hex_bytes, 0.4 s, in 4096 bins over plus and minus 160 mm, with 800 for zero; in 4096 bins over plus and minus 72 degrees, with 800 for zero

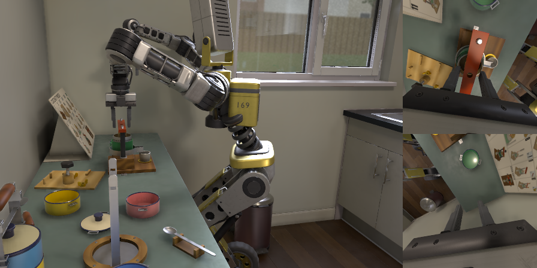R -319 122 1594, 0 100 0, -100 0 2, 36. L -300 295 1274, 0 100 0, 97 0 25, 43. Base. Camera 465, 1 25 97, 100 -3 0

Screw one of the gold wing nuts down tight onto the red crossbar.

800800800800800800AC57DB7EE6C67FF8017739AD800800800
